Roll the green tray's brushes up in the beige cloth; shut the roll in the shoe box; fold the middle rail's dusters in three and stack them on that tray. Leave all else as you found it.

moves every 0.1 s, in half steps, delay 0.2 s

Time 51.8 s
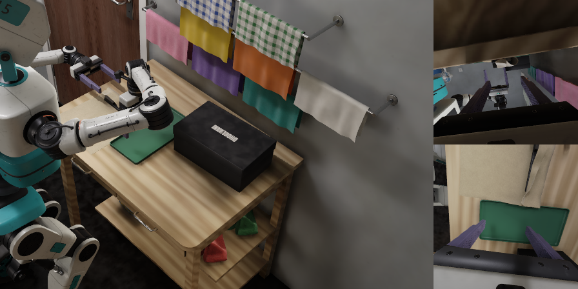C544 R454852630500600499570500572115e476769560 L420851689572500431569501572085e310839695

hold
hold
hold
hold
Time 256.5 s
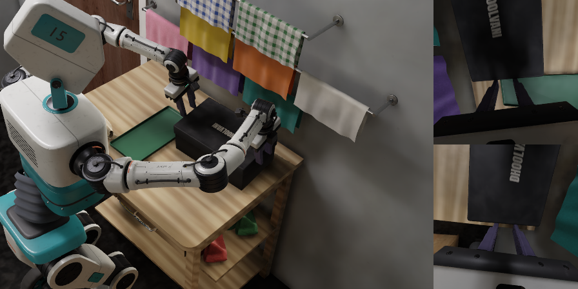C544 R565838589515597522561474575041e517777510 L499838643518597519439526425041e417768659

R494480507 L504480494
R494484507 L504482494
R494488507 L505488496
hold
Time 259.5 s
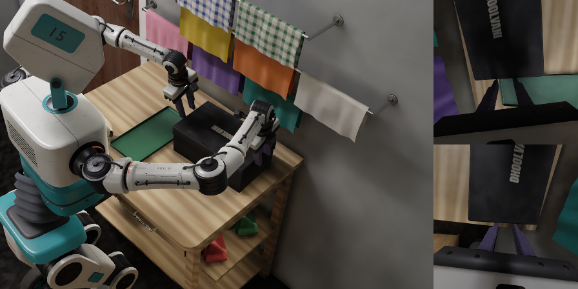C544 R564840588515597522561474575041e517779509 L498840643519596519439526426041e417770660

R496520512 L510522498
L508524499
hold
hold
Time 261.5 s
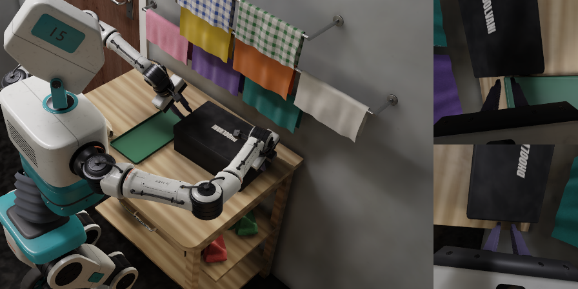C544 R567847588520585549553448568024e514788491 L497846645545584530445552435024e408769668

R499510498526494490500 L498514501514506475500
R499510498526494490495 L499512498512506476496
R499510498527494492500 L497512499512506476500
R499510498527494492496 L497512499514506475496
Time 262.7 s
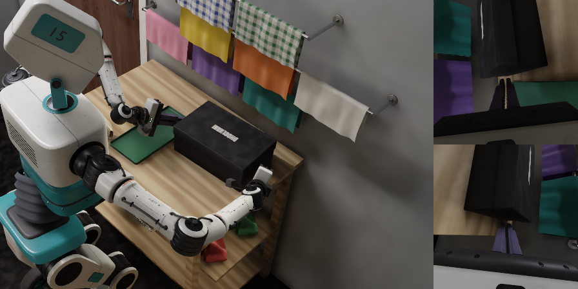C544 R566853587523544587534413535005e504800474 L496853643581543540473588460006e409784671

L505504496
R497502503
hold
hold
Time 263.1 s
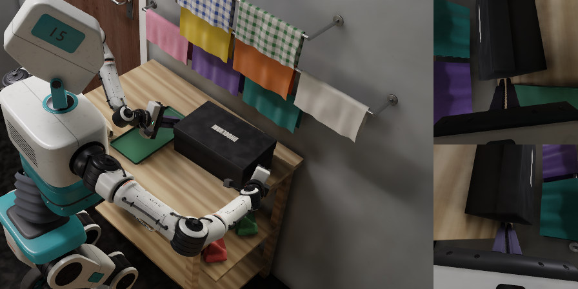C544 R564854588523544587534413535005e504800474 L497854642581543540473588460006e411785670

L502500499
R496500501 L503500497
R495500504 L506500493
R493500505 L506500493
R494500507 L505500496
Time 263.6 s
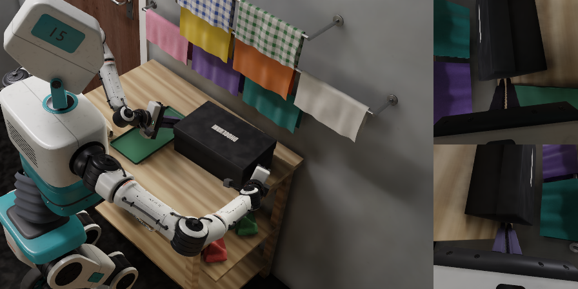C544 R564854588523544587534413535005e504800474 L498854642581544540473588460006e411785669

R495500504 L505500496
R495500504 L507500495
R491500505 L506500493
R490500508 L506500493
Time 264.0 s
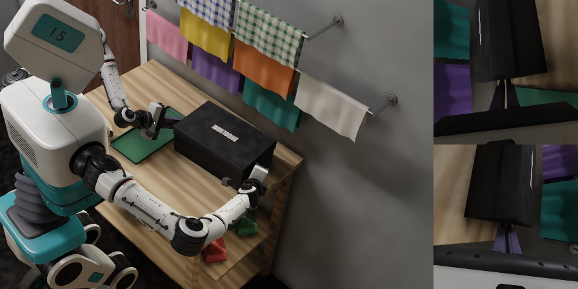C544 R563854589523544587534413535005e504800474 L499854641580544541473588460006e412785669

L506498493
L505498492
R490502508 L505498492
hold
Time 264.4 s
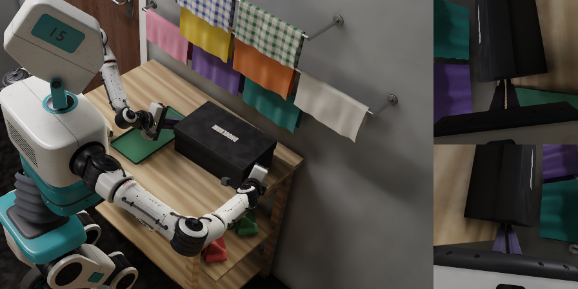C544 R563854589524544587533412535005e504800474 L499854641580544541473588460006e413785668

hold
R490500508501498502506 L506498493499504498505
R489498511 L508496493
R489496511501496502511 L508494493497502499510
R489496511 L508492493
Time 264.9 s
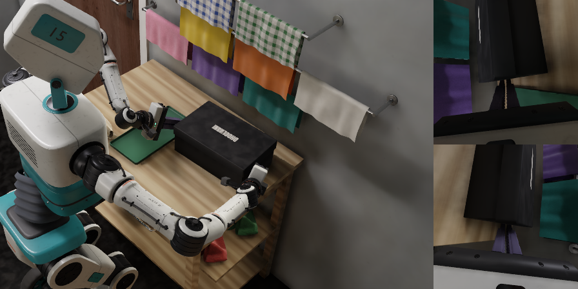C544 R563854589525544586534412535005e504800474 L499854641580544541473588460006e413785668

R490496512501496502516 L508492493499504498516
R490496512 L508494493
R490494512501496502506 L508492493499504498505
R488494513 L509492495
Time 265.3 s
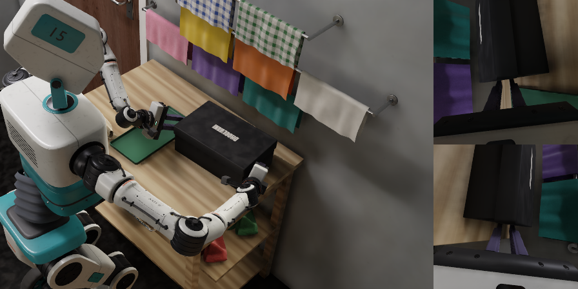C544 R564853589525544586533412535021e504800474 L500853642580544542473587460021e412785668

R488494513501496502505 L509492495499504498506
R488494513 L509492495
R488496513 L508492493
R488500513503496503500
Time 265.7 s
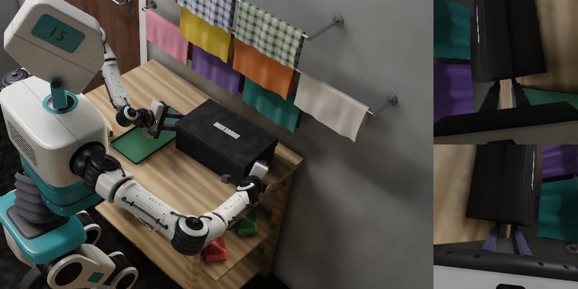C544 R564852590525544586533412535031e504799474 L500853642580544541472588460032e412784669

R487500511
hold
hold
hold
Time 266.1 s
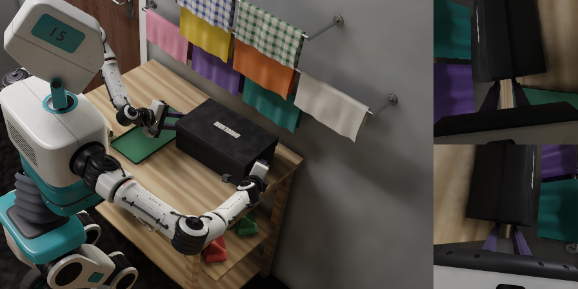C544 R564852590525544586533412535031e504799474 L500852642580544541472588460032e412784669

R485500512 L509496490497502497500
R484500515501498504500 L510496488
R482500515502498506500 L511494485
R480498516 L511494485497504497500
R478502517502494506505 L511496485496504495504
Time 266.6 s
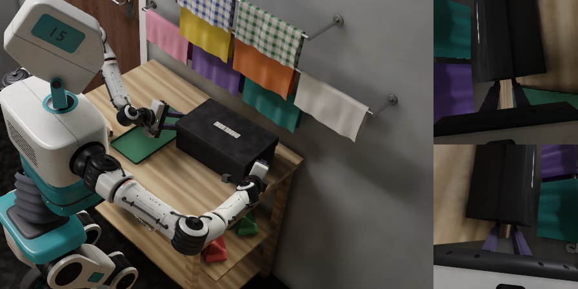C544 R564852590526544586533412535031e504799474 L501852642579544542472587460032e412784668

R477504517502494506500 L511498483
R477504517502494506510 L511498483497504497509
R476504515 L510500481
R476506515502494506504 L512500481499506496513
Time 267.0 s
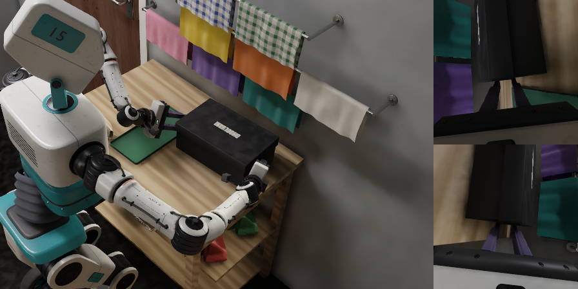C544 R564852590526544586534413534041e504799474 L501853642579544542473587459032e413785668

R476506515 L513500482
R474506516504494505505 L511500483496506495505
R474506516 L510500481
R475504518
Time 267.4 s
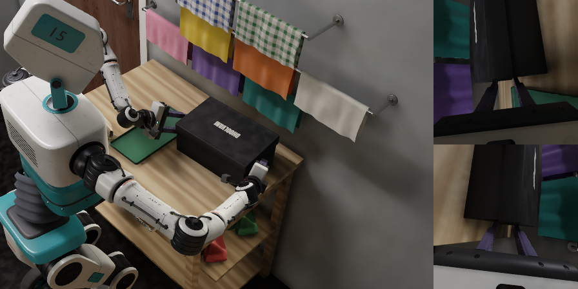C544 R564853589526544586534413535050e504799473 L500853642579545543472587460050e413785668

R477502519502494506500 L512498481
hold
hold
hold
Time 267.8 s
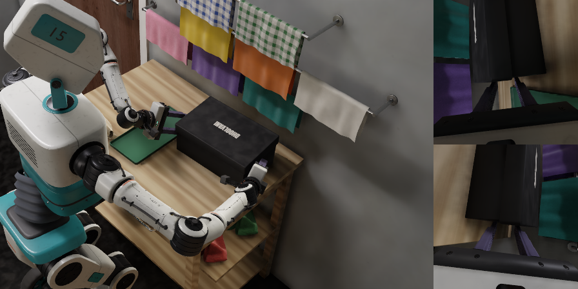C544 R564853589527544586534413535050e504799473 L500854642579545543473587460050e413786668

R477504517502494506497 L511496483496506495497
R478504515 L507498485
R479506512502494506493 L505500485496504495493
R481508512 L506500487
R483506511504494505497 L506500487497504497497
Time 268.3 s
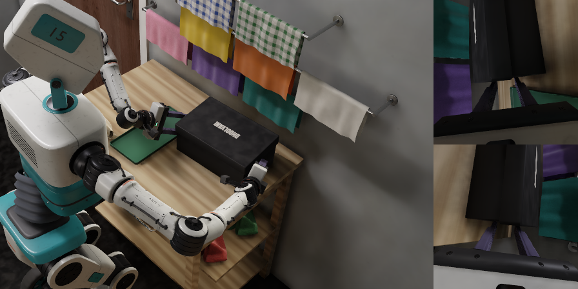C544 R563853589526544586534413535042e504799473 L500854641579544542473587459042e413786668

R485504510 L504502488
R485504510502496506497 L504502488497504497497
R485504510501496504500 L505502490
R486504509501496504496 L505502490497504497496
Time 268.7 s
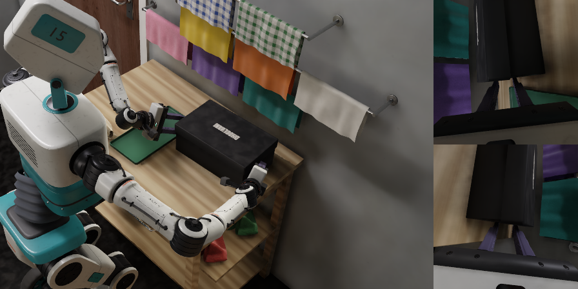C544 R563855588525544586534413534036e504800473 L499855641579544542473587459036e413787668

R486504509 L505500490
R486502509 L505500490
R486502509
hold
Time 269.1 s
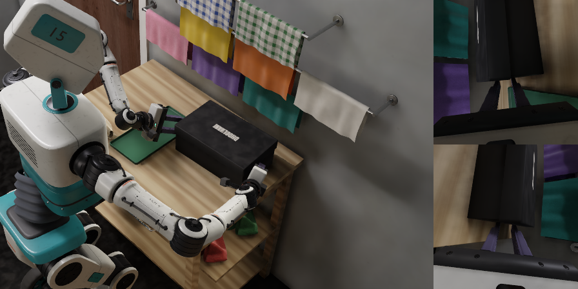C544 R563855588525544586535413535032e504800473 L499856641580544541473587459031e413787668

hold
R492500507 L502498495
R495500504 L499498496
R498502501 L496498501499502498500
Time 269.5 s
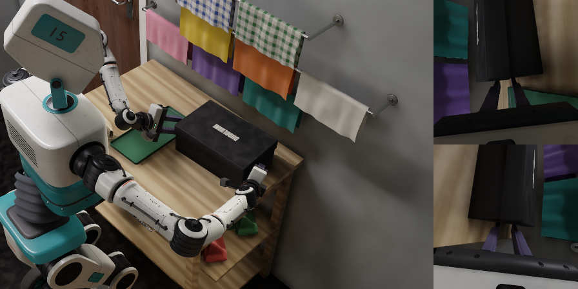C544 R563855588525544586535413535032e504800473 L499856641580544541473587459031e412787669

R502502499499498503503 L495498504498502501504
R504494500489500506500 L497494508493498509500
R505488502478502510507 L501490508486496520507
R506486504473504512500 L503486507484496525500
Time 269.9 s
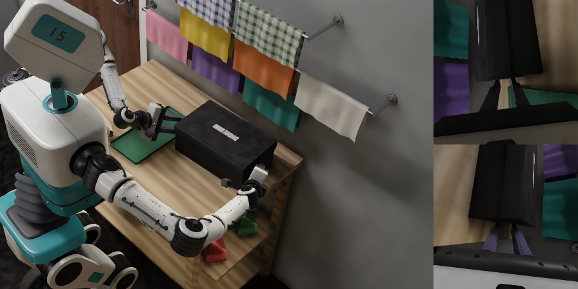C544 R563855588522547585537415538032e504800474 L498855641579547540471585456032e411786670

R507490502471504513505 L503486507484498525503e487456500
R507488502471506513500 L501486504482498526500e489456498
R506488500472506511503 L501486504482496526503
R505486502472504511500 L501486504484496525500
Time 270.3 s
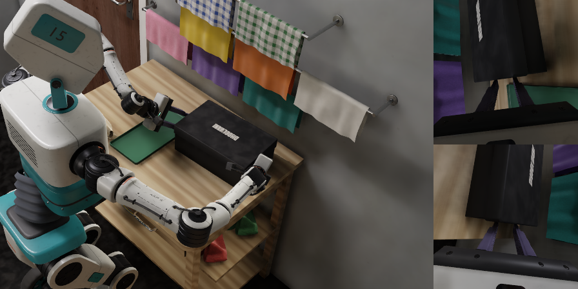C544 R564852589519566573545428553042e508795479 L499852643567566534457572446042e408777670

R504486500471504513503 L500486506484496525504
R503486501471504513500 L500484506482496526500
R503486501473504512503 L501484504482498526503
R505486502472504511500 L501484502484498525500
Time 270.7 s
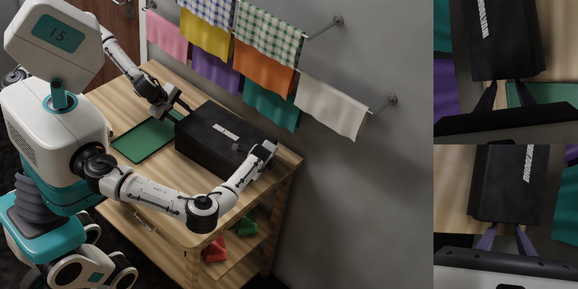C544 R565849589515581556553445565048e513791489 L499849644552581527447555436049e407771669

R504484500470504511504 L499486503484496525503
R503484501470504511500 L499484503482496526500
R501484502475504512500 L499484503484496525500e521498481
R499490503480504510500 L502490499488498519500
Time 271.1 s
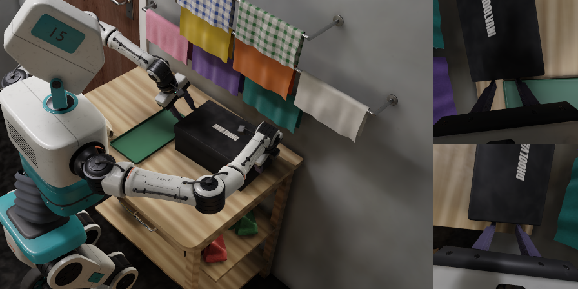C544 R566846589509593537559465573055e517786503 L499845645534592516439535429055e409771667

R499496503487502505500 L503498497493500511500
R497500503491500504500 L503502497494500507500
R495500504493500503500 L503500497496498506500
hold
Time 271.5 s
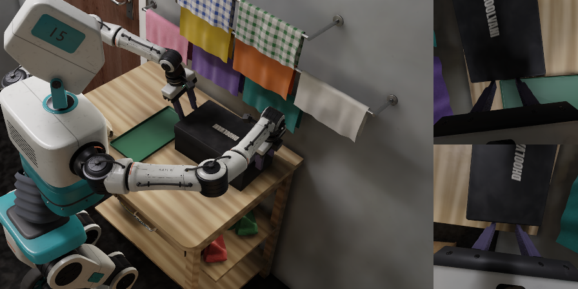C544 R566844590504597526561477576055e518783512 L499844644524597509437523426055e413772665

L501500497498500501500
hold
hold
L502500499
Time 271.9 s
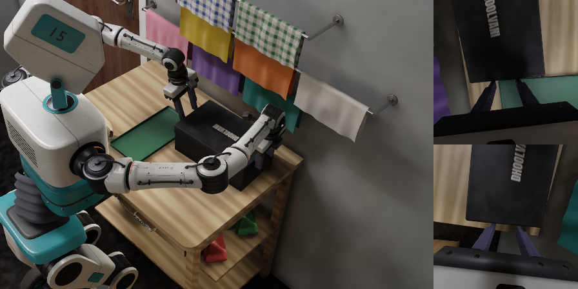C544 R566844590504597524562479576055e518783513 L499844644522597508437521425055e414772664

R497500503 L504500499
R495500504 L505500496
hold
R494500507 L505500496
L507500495
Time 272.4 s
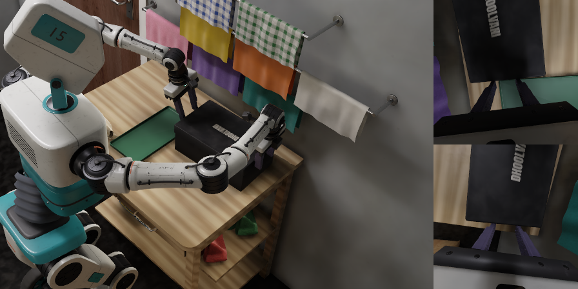C544 R566844590504597523562479576055e518783513 L500844644522597508437521425055e414772664

R494500507501498502500
hold
R492498507 L504498494499502498500
hold
